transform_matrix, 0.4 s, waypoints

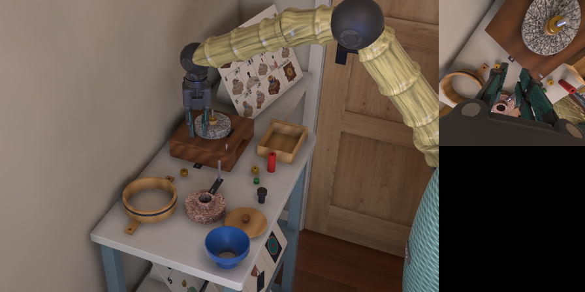R 792 -337 159, 0 0 -100, -97 -23 0, 26. Camera 504 1055 1158, 13 -79 -60, -99 -16 0
matrix: 0.228 -0.974 -0.002 0.792 -0.974 -0.228 0.000 -0.337 0.000 0.002 -1.000 0.159; gripper: 0.026

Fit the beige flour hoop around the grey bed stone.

matrix: -0.085 -0.996 0.002 0.817 -0.996 0.085 0.004 -0.202 -0.004 -0.001 -1.000 0.112
